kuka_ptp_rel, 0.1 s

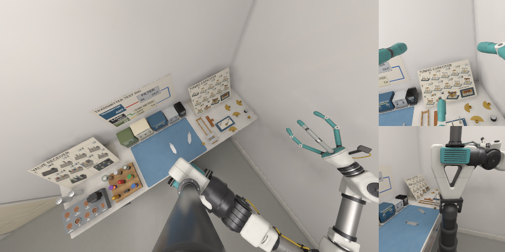R joints 11 83 5 109 -25 51 -110, 493 -234 589, 43 90 -9, 65 -38 -66, 122, tips 0 -67 200, 59 34 200, -59 34 200. Torso joints 457. Base. Camera 21 21 1104, 29 23 -93, 61 -79 -1

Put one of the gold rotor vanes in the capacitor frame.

PTP_REL {A1 -2.20, A2 -1.87, A3 -1.58, A4 1.99, A5 1.22, A6 -6.05, A7 2.93}
GRIP(102.1)
SET_thumb({thumb_x 0.0, thumb_y 3.8, thumb_z 0.0})
SET_index({index_x -3.1, index_y -1.5, index_z 0.0})
SET_middle({middle_x 3.4, middle_y -1.5, middle_z 0.0})
